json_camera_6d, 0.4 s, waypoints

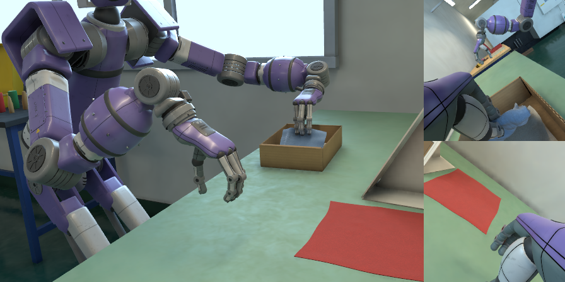R 12 90 860, 8 96 26, 86 6 -51, 53, tips 15 13 125, 21 80 125, 4 80 125, -12 81 122. L 258 -29 1356, -10 99 -9, 44 13 89, 0, tips 14 -37 125, 21 -51 126, 5 -51 125, -13 -47 122. Base. Camera 1228, -8 -96 -27
{"right": {"position": [0.012, 0.090, 0.860], "rotation": [0.512, -0.262, 0.818, 0.855, 0.064, -0.514], "gripper": 0.053, "thumb": [0.015, 0.013, 0.125], "index": [0.021, 0.080, 0.125], "middle": [0.004, 0.080, 0.125], "ring": [-0.012, 0.081, 0.122]}, "left": {"position": [0.258, -0.029, 1.356], "rotation": [-0.893, -0.045, 0.447, 0.439, 0.128, 0.890], "gripper": 0.000, "thumb": [0.014, -0.037, 0.125], "index": [0.021, -0.051, 0.126], "middle": [0.005, -0.051, 0.125], "ring": [-0.013, -0.047, 0.122]}, "base": [0.000, 0.000, 0.000]}

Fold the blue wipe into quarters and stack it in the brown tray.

{"right": {"position": [0.012, 0.090, 0.861], "rotation": [0.512, -0.261, 0.818, 0.855, 0.064, -0.514], "gripper": 0.053, "thumb": [0.015, 0.012, 0.125], "index": [0.021, 0.080, 0.125], "middle": [0.004, 0.080, 0.125], "ring": [-0.012, 0.081, 0.122]}, "left": {"position": [0.270, -0.014, 1.383], "rotation": [-0.894, -0.051, 0.446, 0.444, 0.041, 0.895], "gripper": 0.000, "thumb": [0.020, -0.075, 0.105], "index": [0.019, -0.028, 0.115], "middle": [0.005, -0.041, 0.119], "ring": [-0.013, -0.047, 0.122]}, "base": [0.000, 0.000, 0.000]}
